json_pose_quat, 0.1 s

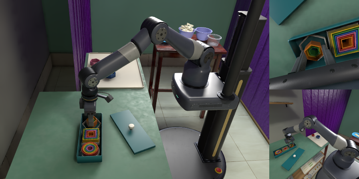R 629 262 38, 0 0 -100, 1 100 0, 41. Base. Camera 581 1075 754, -14 -82 -56, -99 13 6
{"arm": {"position": [0.629, 0.262, 0.038], "rotation": [0.001, 0.007, 1.000, -0.001], "gripper": 0.041}, "base": [0.000, 0.000, 0.000]}

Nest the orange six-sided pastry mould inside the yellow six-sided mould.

{"arm": {"position": [0.629, 0.261, 0.032], "gripper": 0.032}}
